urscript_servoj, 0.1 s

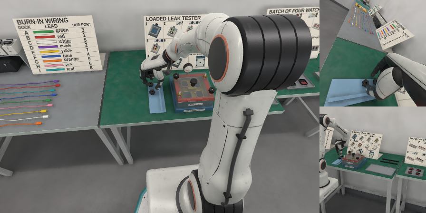R joints 0 14 111 33 52 -104, 592 128 72, -1 0 -100, 51 86 -1, 19, tips 21 38 176, 22 95 178, 9 62 106, -14 57 94, -30 56 84. Torso joints 416. Base. Head -6 54. Camera 15 149 673, 58 -6 -81, -10 -99 0
servoj([-0.0056, 0.2523, 1.9341, 0.5781, 0.9109, -1.8195])
rq_move(220)
set_thumb([0.021, 0.038, 0.176])
set_index([0.022, 0.095, 0.178])
set_middle([0.009, 0.062, 0.106])
set_ring([-0.014, 0.057, 0.094])
set_little([-0.030, 0.056, 0.084])
set_torso([0.416])
set_base([0.000, 0.000, 0.0000])
set_head([-0.1045, 0.9410])

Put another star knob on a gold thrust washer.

servoj([-0.0036, 0.2807, 1.9482, 0.6312, 0.8867, -1.8696])
rq_move(221)
set_ring([-0.014, 0.057, 0.093])
set_base([0.000, 0.000, 0.0002])
set_head([-0.1060, 0.9408])
